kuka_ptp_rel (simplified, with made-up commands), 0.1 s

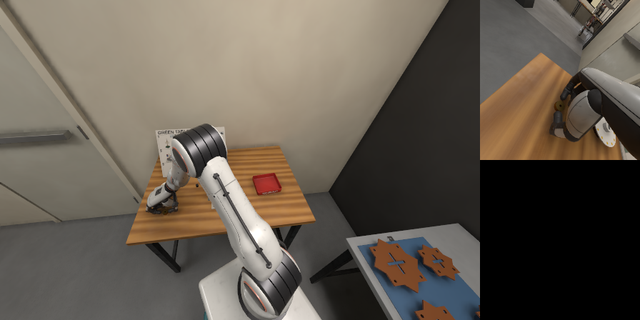R joints -13 38 107 61 37 -126, 596 253 -3, 0 0 -100, 37 93 1, 19, tips 24 37 154, 24 94 155, 9 62 98, -14 60 85, -32 59 77. Torso joints 485. Camera 14 116 797, 64 -36 -68, -49 -87 0

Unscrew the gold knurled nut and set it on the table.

PTP_REL {A1 0.03, A2 -0.31, A3 0.03, A4 -0.47, A5 0.13, A6 0.45}
GRIP(26.4)
SET_index({index_x 0.3, index_y 1.2, index_z -0.1})
SET_ring({ring_x 0.0, ring_y 1.2, ring_z 0.1})
